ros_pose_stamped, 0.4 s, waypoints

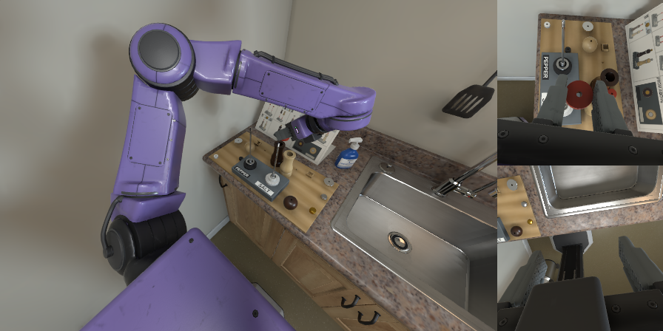R 551 -200 487, 0 0 -100, 0 -100 0, 94. L 497 241 284, 16 68 -72, 98 -22 1, 33. Base. Head 41 49. Camera 108 51 603, 50 43 -75, 66 -75 0
right_pose: {position: {x: 0.5512, y: -0.1998, z: 0.4869}, orientation: {x: -1.000, y: 0.000, z: -0.001, w: 0.000}}
right_gripper: {position: 0.0940}
left_pose: {position: {x: 0.4968, y: 0.2407, z: 0.2835}, orientation: {x: -0.722, y: -0.582, z: -0.296, w: 0.230}}
left_gripper: {position: 0.0331}
base: {forward: 0.0000, left: 0.0000, turn_left: 0.000}
head: {pan: 0.716, tilt: 0.849}

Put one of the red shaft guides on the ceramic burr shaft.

right_pose: {position: {x: 0.5526, y: -0.1996, z: 0.4866}, orientation: {x: -1.000, y: -0.001, z: -0.001, w: 0.000}}
left_pose: {position: {x: 0.4806, y: 0.2462, z: 0.2734}, orientation: {x: -0.718, y: -0.587, z: -0.290, w: 0.237}}
left_gripper: {position: 0.0232}
